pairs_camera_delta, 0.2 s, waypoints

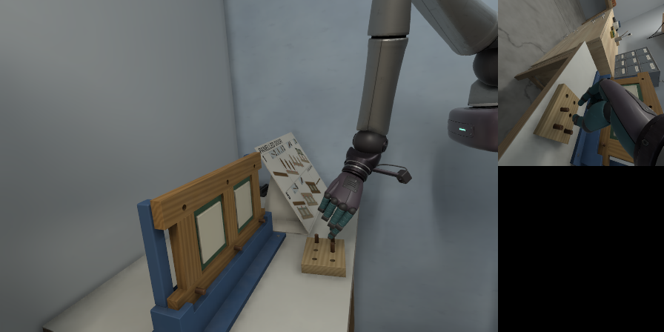R 199 153 637, -33 87 36, -40 22 -89, 11, tips 15 29 124, 15 65 125, 6 43 74, -10 40 67, -22 39 60. Base. Camera 377, -9 -97 -21

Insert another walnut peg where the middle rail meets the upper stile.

position x=+0 y=+2 z=+1 rotation rx=+0.0 ry=+0.0 rz=+0.1 grip=+1 thumb thumb_x=+0 thumb_y=-1 thumb_z=+1 index index_x=+0 index_y=+0 index_z=+0 middle middle_x=+0 middle_y=+0 middle_z=+0 ring ring_x=+0 ring_y=+0 ring_z=+0 little little_x=+0 little_y=+0 little_z=+0 | base forward=+0 left=+0 turn_left=+0.0
